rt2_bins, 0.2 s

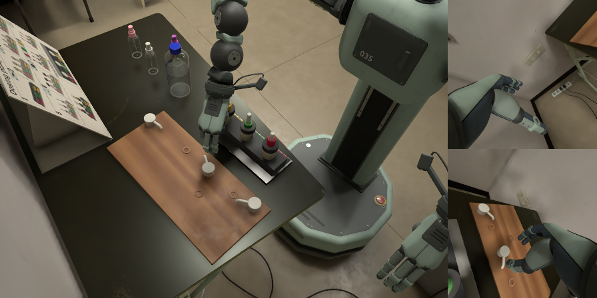R 505 -159 126, -1 0 -100, 90 44 -1, 43, tips 13 11 104, 20 67 105, 6 68 105, -9 34 55. L 487 281 215, 0 0 -100, -100 0 0, 81, tips 13 10 103, 18 -89 104, 3 -89 105, -11 -90 102. Base. Camera 845 209 827, -39 -40 -83, -73 69 1

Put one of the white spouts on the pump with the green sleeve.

0 144 128 105 128 127 108 117 128 128 128 128 128 128 128 128 128 128 128 128 128 128 128 128 128 128 0 128 128 128 128 128 128 128 128 128 128 128 128 128 128 128
